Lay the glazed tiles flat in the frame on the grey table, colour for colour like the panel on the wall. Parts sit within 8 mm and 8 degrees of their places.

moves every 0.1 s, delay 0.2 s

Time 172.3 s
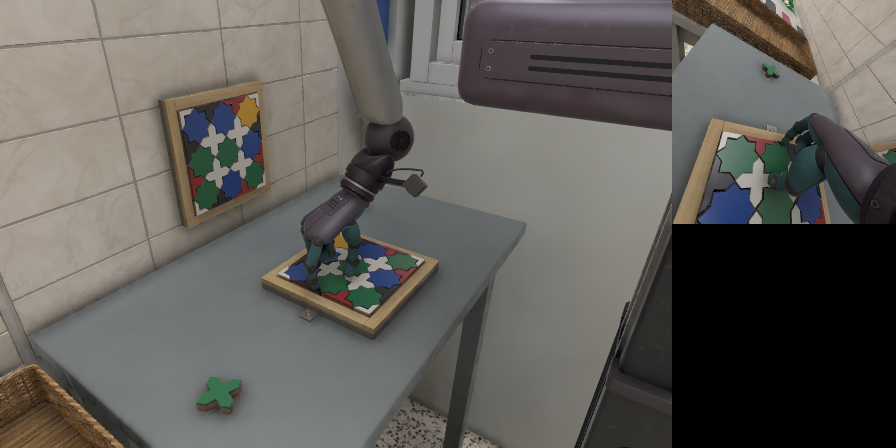C528 R499601400500600500414500449034t515513625i516578626m507545563r490542556l478542551e495466418

R501496500m500500506l501499505
R500482502t500501500m500501505r500500504
R499465505l501499504
R495450511r500500502l500500502
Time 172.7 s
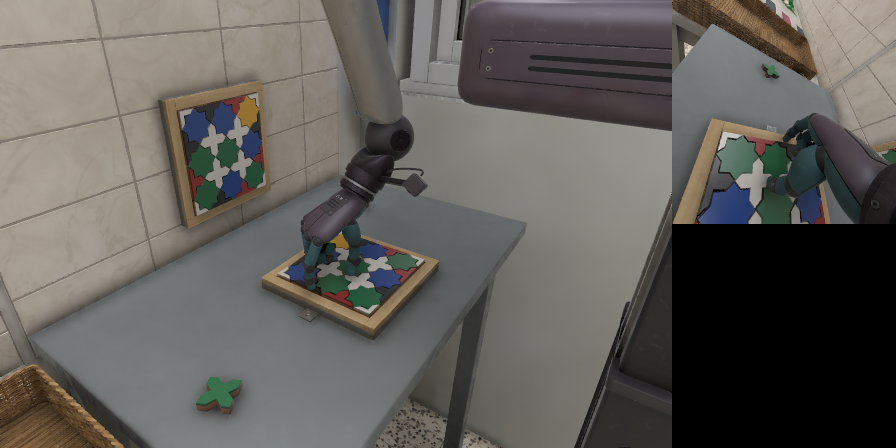C528 R499600400500600500414500449039t515509625i515584626m507543572r490540563l479539557e495466418

R491442518e512438490
R486443527e515438489
R482449535e517446490
R480461539e515461494
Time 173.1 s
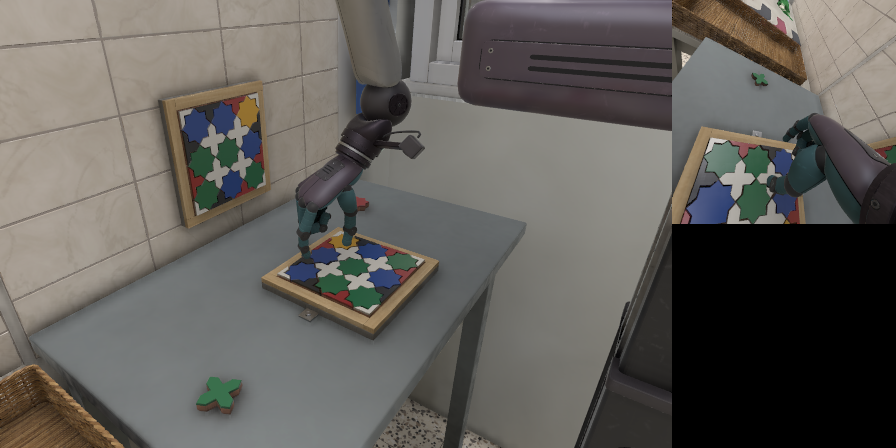C528 R497585404499600500414500449039t515510625i515584626m507544574r490541566l479539559e497452417

R480474539
R486485529
hold
hold
